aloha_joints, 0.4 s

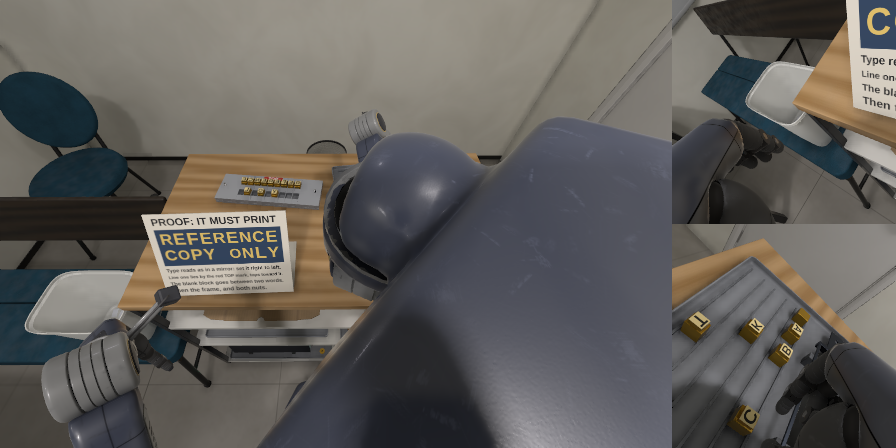R joints 86 31 -31 85 -22 -106 75, 172 -648 64, 0 0 -100, -77 -64 0, 12, tips 15 28 124, 16 66 125, 7 44 74, -10 40 66, -22 39 59. L joints -34 17 -6 108 -21 -95 33, 428 3 97, 0 0 -100, -100 0 0, 96, tips 15 12 123, 21 -106 124, 4 -106 125, -13 -107 122, -28 -104 102. Torso joints 587. Base. Head -62 54. Camera 66 -67 638, 27 -52 -81, -88 -47 0
[-0.590, 0.299, -0.109, 1.893, -0.369, -1.665, 0.567, 1.00, 0.015, 0.012, 0.123, 0.021, -0.106, 0.124, 0.004, -0.106, 0.125, -0.013, -0.107, 0.122, -0.028, -0.104, 0.102, 1.505, 0.547, -0.544, 1.490, -0.382, -1.855, 1.308, 0.13, 0.015, 0.028, 0.124, 0.016, 0.066, 0.125, 0.007, 0.044, 0.074, -0.010, 0.040, 0.066, -0.022, 0.039, 0.059, 0.587, 0.000, 0.000, 0.000, -1.083, 0.943]

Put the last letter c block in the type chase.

[-0.590, 0.299, -0.109, 1.893, -0.369, -1.665, 0.567, 1.00, 0.015, 0.012, 0.123, 0.021, -0.106, 0.124, 0.004, -0.106, 0.125, -0.013, -0.107, 0.122, -0.028, -0.104, 0.102, 1.488, 0.564, -0.522, 1.444, -0.392, -1.875, 1.370, 0.13, 0.015, 0.028, 0.124, 0.015, 0.066, 0.125, 0.007, 0.044, 0.074, -0.010, 0.040, 0.065, -0.021, 0.039, 0.059, 0.587, 0.000, 0.000, 0.000, -1.081, 0.942]
